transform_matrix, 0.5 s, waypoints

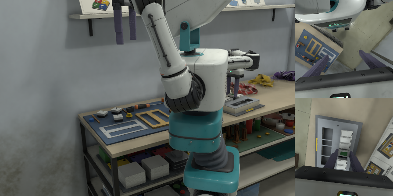R -78 -756 77, 0 0 -100, 80 -60 0, 46. L 303 37 518, 0 0 -100, 0 100 0, 128. Base. Camera -102 1061 634, 29 -90 -31, -95 -30 -4
right matrix: 0.597 0.802 0.002 -0.078 0.802 -0.597 -0.003 -0.756 -0.001 0.004 -1.000 0.077; gripper: 0.046
left matrix: -1.000 0.000 0.002 0.303 0.000 1.000 0.000 0.037 -0.002 0.000 -1.000 0.518; gripper: 0.128
base: 0.000 0.000 0.000

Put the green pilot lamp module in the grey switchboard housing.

right matrix: 0.597 0.802 0.002 -0.079 0.802 -0.597 -0.003 -0.757 -0.001 0.003 -1.000 0.070; gripper: 0.036
